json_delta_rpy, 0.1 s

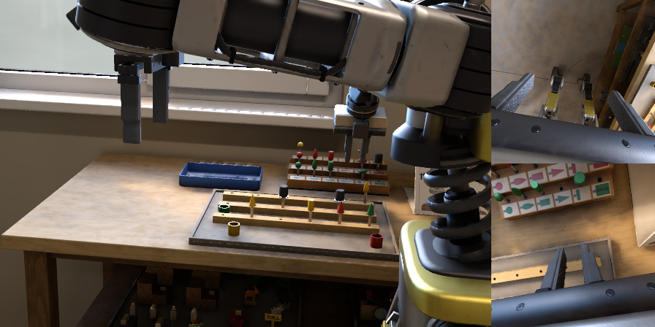R 113 -570 119, 3 -33 -94, -100 -7 0, 22. L 399 64 314, 0 0 -100, 0 -100 0, 110. Base. Camera 148 847 502, 14 -95 -28, -99 -16 4

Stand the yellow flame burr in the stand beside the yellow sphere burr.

{"right": {"position": {"x": -7.4, "y": 10.6, "z": -2.1}, "rotation": {"roll": 0.5, "pitch": 0.0, "yaw": 0.4}}}
